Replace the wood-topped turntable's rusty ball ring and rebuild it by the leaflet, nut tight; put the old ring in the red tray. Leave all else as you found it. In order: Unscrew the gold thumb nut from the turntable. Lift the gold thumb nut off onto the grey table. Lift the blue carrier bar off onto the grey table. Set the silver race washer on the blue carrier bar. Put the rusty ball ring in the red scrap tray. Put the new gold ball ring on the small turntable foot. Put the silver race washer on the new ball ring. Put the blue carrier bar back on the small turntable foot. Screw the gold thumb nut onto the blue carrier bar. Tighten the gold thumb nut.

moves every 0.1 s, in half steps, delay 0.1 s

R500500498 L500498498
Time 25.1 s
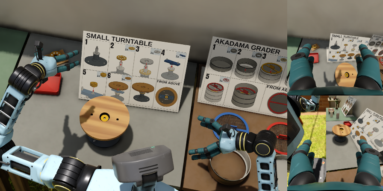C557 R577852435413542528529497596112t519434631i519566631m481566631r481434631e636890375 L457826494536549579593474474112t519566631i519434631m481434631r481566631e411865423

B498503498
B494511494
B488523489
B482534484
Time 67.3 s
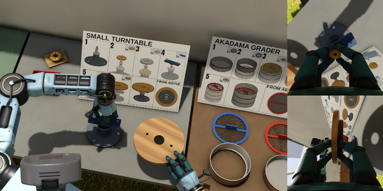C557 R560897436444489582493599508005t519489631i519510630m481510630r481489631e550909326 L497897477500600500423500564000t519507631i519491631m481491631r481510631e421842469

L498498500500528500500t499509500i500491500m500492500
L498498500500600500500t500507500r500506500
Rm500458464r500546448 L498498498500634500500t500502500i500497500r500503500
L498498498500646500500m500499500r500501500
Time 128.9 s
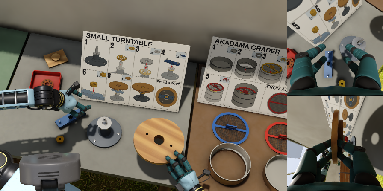C557 R560897436445489583494599509005t519489631i519510630m481510630r481489631e549908326 L474894489552578536557500418048t519533631i519469631m481469631r481531631e371851451

L463592513
L482564503
L492534499500500500500
hold
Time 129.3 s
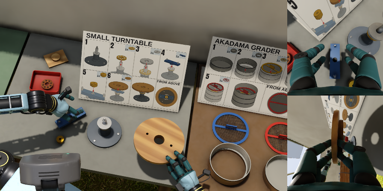C557 R560897437445490583494599509005t519489631i519510630m481510630r481489631e549908326 L465909493552578536557500418052t519534631i519466631m481467631r481534631e366852447

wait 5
L500498498
hold
hold
L500524498
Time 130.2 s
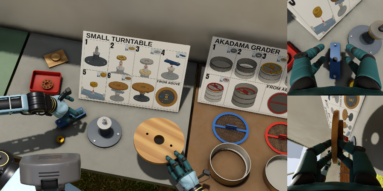C557 R560897436445489583494599509005t519489631i519510630m481510630r481489631e549908326 L465910493552578536557500418052t519534631i519466631m481467631r481534631e366852447

L500548496
L500560496
L498556496
L498538496
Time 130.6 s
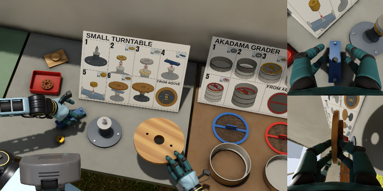C557 R560897436445489583494599509005t519489631i519510630m481510630r481489631e549908326 L465917493552578536557500418052t519534631i519466631m481467631r481534631e367854447

L498520498
hold
Lt500494500i500506500m500506500r500494500
Lt500488500i500512500m500512500r500488500
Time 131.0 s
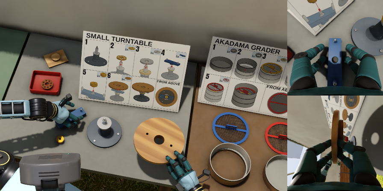C557 R560897436445489583494599509005t519489631i519510630m481510630r481489631e549908326 L465920493552578536557500418052t519534631i519466631m481467631r481533631e368855448

Lt500488500i500512500m500512500r500488500
Lt500490497i500515496m500515496r500485496
Lt500480492i500531486m500531486r500469486
Lt500474486i500539476m500543475r500458475
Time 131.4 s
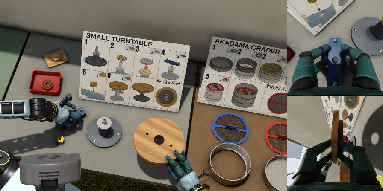C557 R560897436445489583494599509005t519489631i519510630m481510630r481489631e549908326 L465920493552578536557500418021t519519630i519482630m481476631r481524631e368855448

Lt500484492i500525486m500538480r500463480
Lt500512506i500481509m500502501r500498501
Lt500513507i500480509m500503501r500497501
Lt500511505
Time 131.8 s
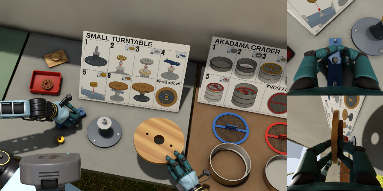C557 R560897436445489583494599509005t519489631i519510630m481510630r481489631e549908326 L465920493552578536557500418000t519510626i519497624m481477631r481523631e368855448

Lm500506499r500495499
Lr500494499
Li500499501m500507499r500493499
Lm500508498r500493498
Li500501500r500492498
L500494498m500509498
L500472498m500510498r500491498
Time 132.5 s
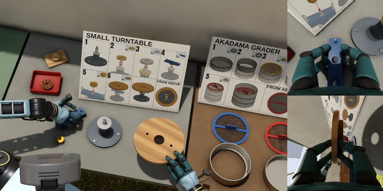C557 R560897436445489583494599509005t519489631i519510630m481510630r481489631e549908326 L465920493552578536557500418026t519521631i519479632m481476632r481524632e368855448

L500442498m500510497r500490497
L500406498m500511497
L500382496r500489497
L511368491500508500500m500512497
